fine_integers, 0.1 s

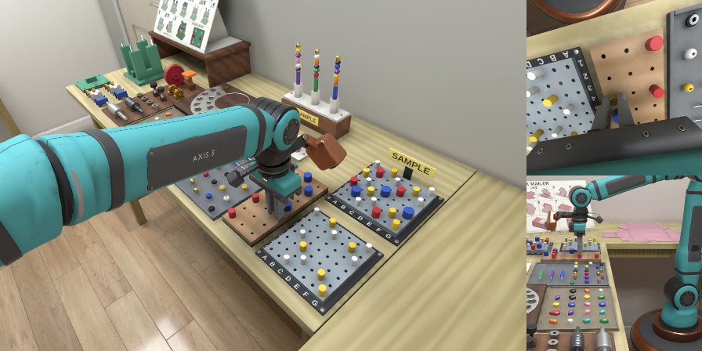R 540 127 19, 0 0 -100, -8 100 0, 12. Camera 232 -296 565, 42 64 -65, 80 -59 -6
54023,12722,1855,1306,-31387,9,1248

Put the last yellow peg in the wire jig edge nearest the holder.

54012,12738,3261,1306,-31408,-13,0
